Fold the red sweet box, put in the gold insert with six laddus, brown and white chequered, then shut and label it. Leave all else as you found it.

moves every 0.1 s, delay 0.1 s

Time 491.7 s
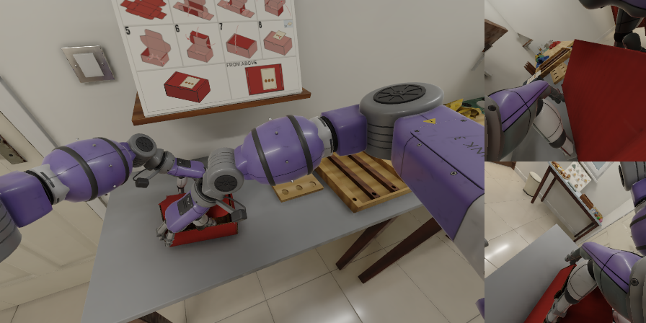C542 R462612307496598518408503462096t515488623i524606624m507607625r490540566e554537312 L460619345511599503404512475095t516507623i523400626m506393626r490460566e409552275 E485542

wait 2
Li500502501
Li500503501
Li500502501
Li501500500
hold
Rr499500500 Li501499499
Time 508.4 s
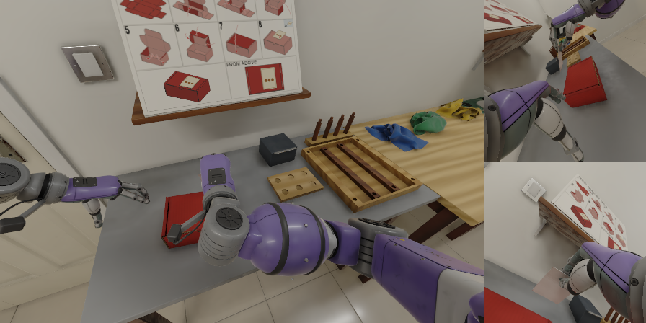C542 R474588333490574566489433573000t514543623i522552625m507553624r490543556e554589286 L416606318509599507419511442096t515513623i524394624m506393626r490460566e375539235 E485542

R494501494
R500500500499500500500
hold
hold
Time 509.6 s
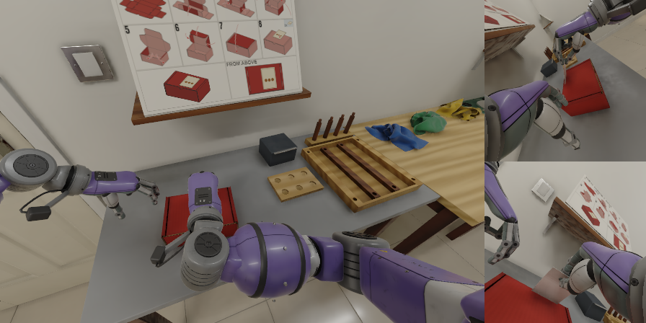C542 R469596328490574566490433574000t515542623i522552625m509553624r490543556e550593282 L425605322506600504415508447068t515495626i524415626m506410626r490460566e378538243 E485542

R502509490 L519500508499504502500t500492500i500512500m500512500
R503512488e504503495 L519499508499504502500t500488500i500507500m500512500
R503515488i499488495m496487492 L519499507499504502500t500488500i500506500m500511500
R502516490 L519500507499504502500t500489500m500506500
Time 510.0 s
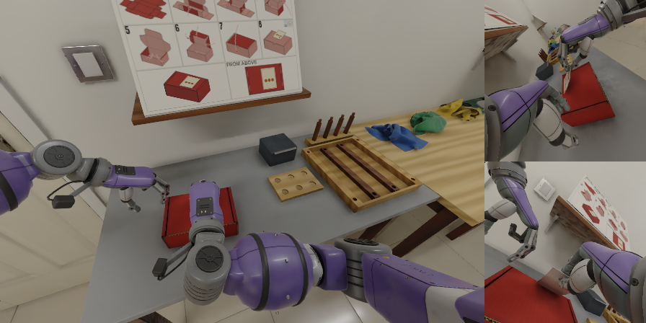C542 R470600324490574566490433574000t515542623i522552625m509553624r490543556e552595280 L434605325504600502412504452047t515489625i524429626m506425626r490460566e382538250 E485542

R501516492 L519500508499503502500t500489500m500504500
R501515494i497490496m496486491 L519500508499503502500t500497499i500503499m500503499e512496517
R502514496 L519500508499504502500t500499500i500501500m500501500e512496516
R501509498 L519499508499504502500t499500500e513498516
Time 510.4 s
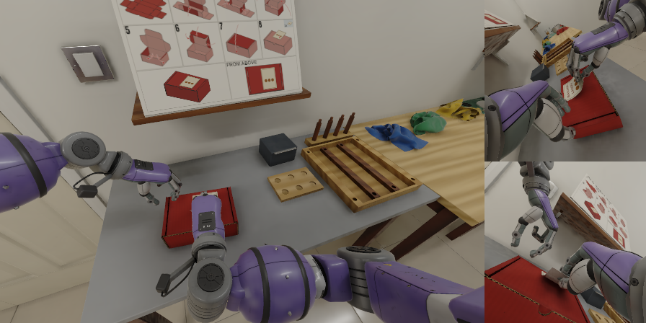C542 R470607321490574566490433574000t515542623i525552625m508553624r490543556e553597277 L442605328501600500410501457030t515477624i524432625m506432626r490460566e387537257 E485542

Rm499488492 L517499507499503501500t500493499i500502499m500502499r500500499e511499513
L511499504500502501500t500498500i500499500m500499500r500500501
Lt500498500i500499500m500499500r500500501
Rm496486491 Lr500500501
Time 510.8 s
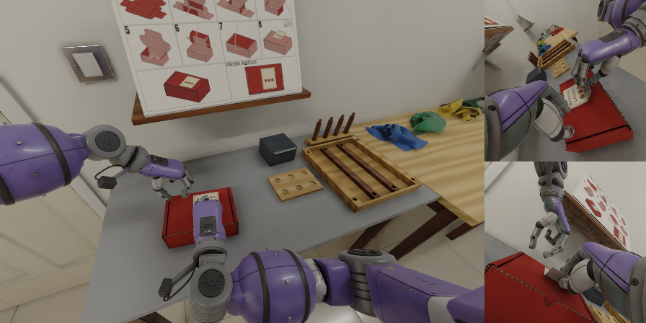C542 R471610320490575566490433574000t515542623i524552625m509553623r490543556e553598276 L449605331498600499408498461025t515474624i524434625m506433625r490460566e392536263 E485542

hold
hold
Rt504521490m499488493
L512502504
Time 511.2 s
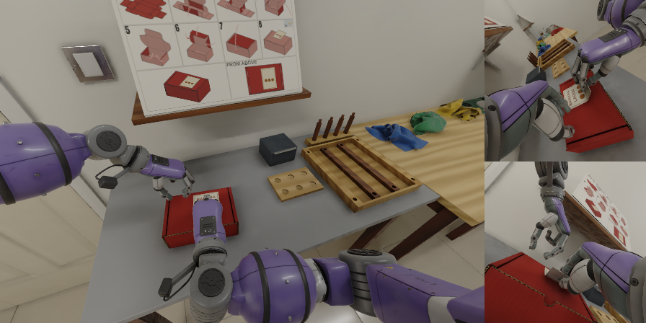C542 R471609320490574566490433574000t515543623i524552625m506553623r490543556e553597276 L449605331498600500408498462027t515474624i524433625m506432625r490460567e392536263 E485542

L532504510500501500500
R500500500m496486491 L541507513
L534510510e522503519
L520511505e514503511
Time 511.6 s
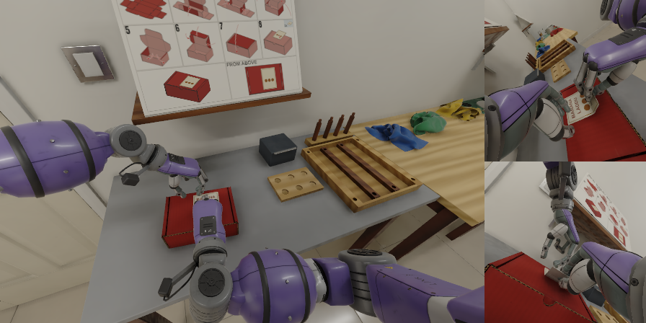C542 R471609320490574566490433574000t516543623i524552625m508553623r490543556e553598276 L460607335498600499407498463027t515474624i524433625m506432625r490460567e398538269 E485542

Rm499488493 L509510502e507504505
L503509500500500499500
L501506500
Rm497486491 L500505500
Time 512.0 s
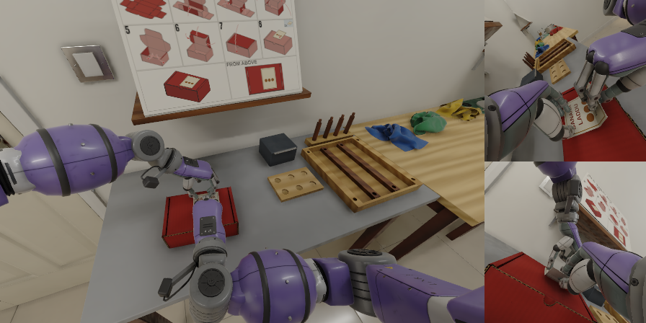C542 R471609320490574566490433574000t515543623i524552625m508553623r490543556e553597276 L465611336499600499407499462027t515474624i524433625m506432625r490460567e402539273 E485542

hold
L499504499
Rt505520491m501490495 Li500498500
Li500498501
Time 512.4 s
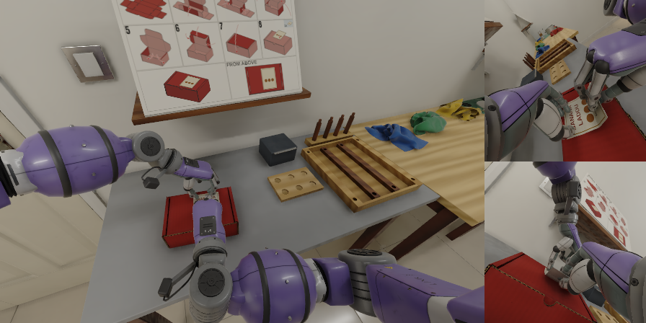C542 R470609320490574566490433574000t515542623i524552625m504553623r490543556e553598276 L466611336499600500407499462027t515475624i524433625m506432625r490460567e402540273 E485542

Rt502511496i498495498m500495498
Rt499500500i500499500m498499499
Rt499499500i500501500m498500500 Li501497501m501499501
Rt500498500i500502500m499501500
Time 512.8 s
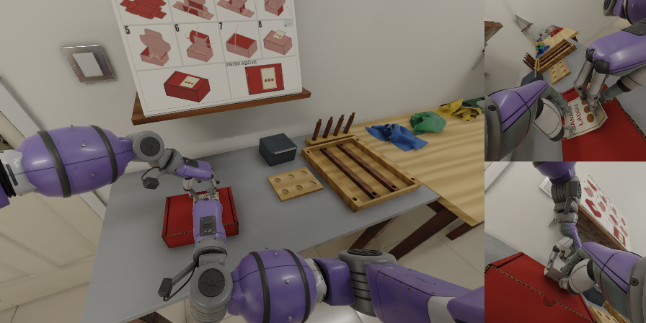C542 R471609320490574566490433574000t515542623i524553626m505553624r490543556e553598276 L465611336499600500407499462027t515474624i523433625m506432625r490460567e402540273 E485542

Rt500498500i500502500m499502500
Rt500498500i500503500m499503500
Rt500490500i500511499m500510500r500498503
Rt500483500i500515500m501515501r500499505 Li500496500
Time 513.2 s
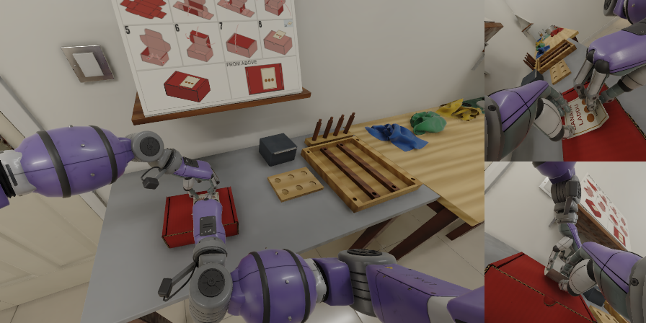C542 R471609320490574566490433574002t515539623i524555626m504556624r490543556e553598276 L465611336500600500407500462027t515474624i524433625m507432625r490460567e402540272 E485542

Rt500481500i500512500m502511501r500499505
Rt500484500r500499506
Rt500486501 Li500497501m499499501
Rr500499504 Li500500501
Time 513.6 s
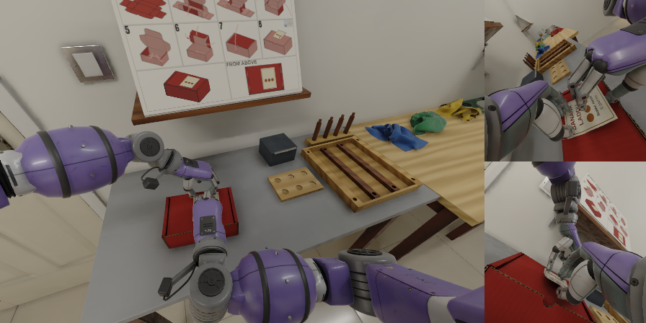C542 R471609320490574566490433574029t515525623i524569625m505569625r490541562e553597276 L465611336499600500407499462028t515474624i524431625m507433625r490460567e402540272 E485542

hold
Lm500498501
R500501499t500493502
R500498498 Li500501500
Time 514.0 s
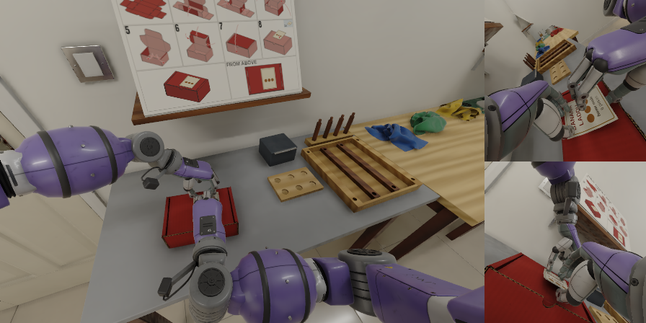C542 R471609320490574566490433574031t515523623i524569625m506569625r490540566e553597276 L466611336500600500407500462028t515474624i524431626m506433625r490460567e402540273 E485542

R501496496
R502494494t500496501
R503494488t500499501
R504494481t500505500e501502495 Lm500497500
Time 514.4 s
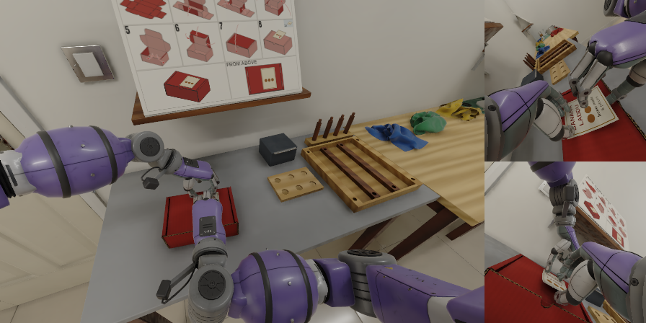C542 R471607318490575566490433574037t515517625i524569625m506569625r490540566e553598276 L466611336500600500407500462027t515474624i524431626m506433625r490460567e402540272 E485542

R510494474t500507499e505504491 Li500502499
R518492467t500506499e513511475
R518492472e514513470
R510495486t500502500e507507482 Lm500499501
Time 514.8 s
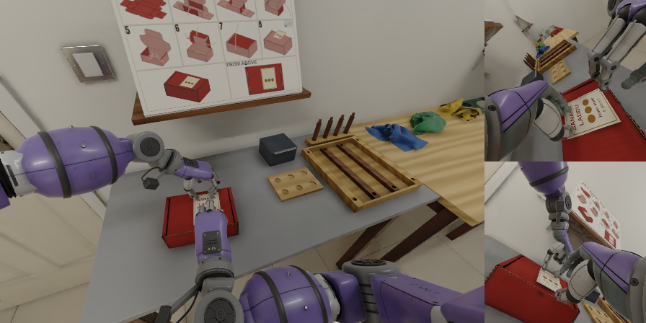C542 R476604307490575566489433574031t515523624i524569625m506569625r490540566e556600270 L466611336500600500407500462028t515474624i524431625m506431625r490460567e402540272 E485542

Lt500496499m500501500r500500499
Lt501491498i500503499m500504499r500500497
Lt501486497i499506499m500506499
Li499505499m500506498r500500497
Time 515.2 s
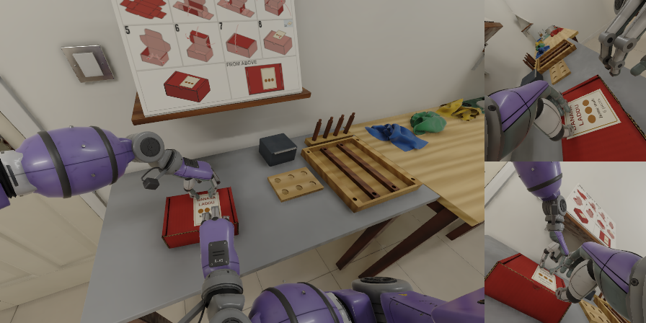C542 R478603303490574566490433574030t515524624i524569625m506569625r490540566e558602265 L466611336500600500407499462023t515471623i524433625m506432625r490460565e402540272 E485542

R502500502500499500500 L499503498t499508502i500498501m500498501r500500502
R517498513498494499500 L501502492i501495502
R533496525496488498500 L503502483i501494502
R538494534494486498500e567457523 L507503477i501495501m500498501
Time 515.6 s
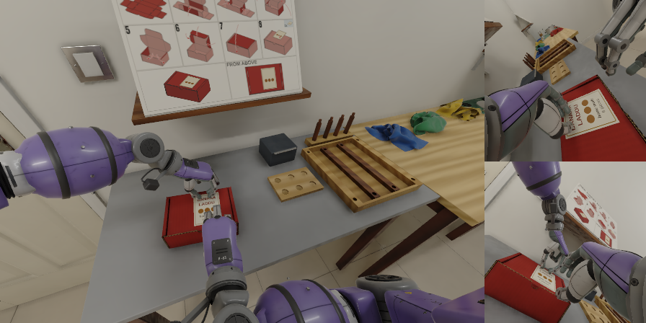C542 R481602306489575565486434574029t515524624i524569625m506569625r490540566e563600267 L466611335499600500407499462020t515470624i523435625m506434624r490460565e402540272 E485542

R535494538494486498500e563447523 L508504474m500498501
R534494536495487498500e558443513 L507503475i501497501
R539494532495487498500e558437502 L507503475
R544494521495487499500e555433490 L507503479i501499500
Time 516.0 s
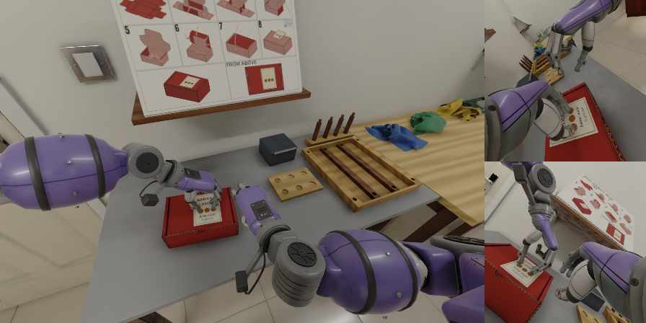C542 R496600321479581555469441574029t515524624i524569625m506569625r490540566e591579275 L469612325499600500407499462027t515474624i524431626m506432625r490460566e398537269 E485542

R545494512495487499500 L506503482
R530496504496491499500 L503503487
R510499501 L501503493m501499501e501495501
R501500501 Li500501500e501496501
